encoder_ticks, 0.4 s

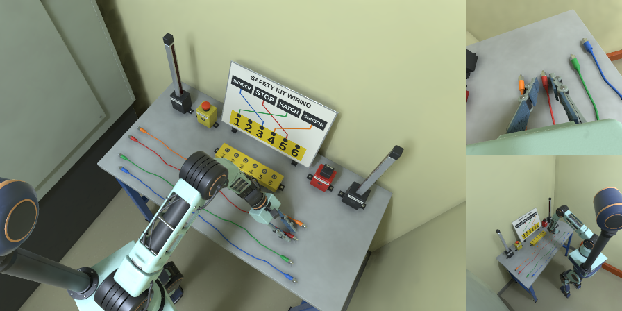R joints -17 57 -3 103 -77 45 -27, 563 -74 847, 27 -68 -68, -93 -37 -1, 30. Torso joints 415. Base. Camera 197 -212 2088, 28 37 -89, 81 -58 1
1855,2697,2009,3224,1170,2560,1743,30,415,0,0,2048

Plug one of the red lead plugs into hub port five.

1855,2697,2009,3224,1171,2560,1743,0,415,0,0,2048
